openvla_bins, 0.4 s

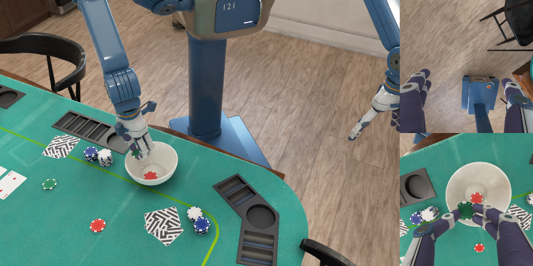R -172 46 1033, 2 66 75, 76 47 -44, 20, tips 0 -19 145, 12 19 146, -12 18 146. L 495 -8 1056, -1 71 70, -94 22 -24, 126, tips 0 75 145, 12 -74 147, -12 -74 147. Camera 867, 1 -72 -70

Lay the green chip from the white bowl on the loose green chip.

58 135 120 124 125 129 11 128 128 128 128 128 128 128 128 128 128 128 128 128 128 128 255 128 128 128 128 128 128 128 128 128
